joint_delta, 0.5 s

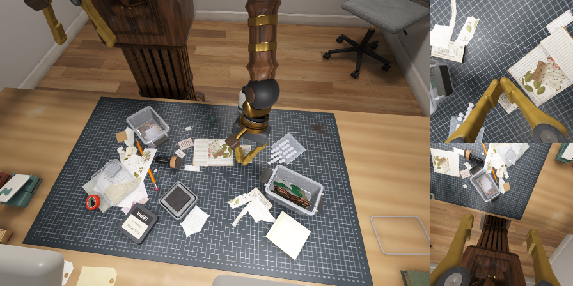R joints 120 6 82 82 120 90 -106, 429 34 286, 0 0 -100, 0 -100 0, 100. L joints 121 24 -6 85 13 -21 -55, 545 403 18, 27 -10 -96, -33 -94 0, 0. Torso joints 299. Camera 828 369 550, -52 -8 -85, -12 99 -3

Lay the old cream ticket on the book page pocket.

R500499500499500500500500 L550564492591449537418500
